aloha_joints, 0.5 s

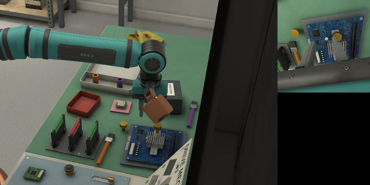R joints -17 18 78 0 84 94, 805 223 101, 0 0 -100, 98 21 0, 37. Camera 1078 -896 1056, -21 77 -60, 96 29 3
[-0.291, 0.309, 1.361, 0.000, 1.468, 1.648, 0.34]

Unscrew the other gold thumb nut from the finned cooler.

[-0.280, 0.360, 1.298, -0.001, 1.478, 2.769, 0.34]
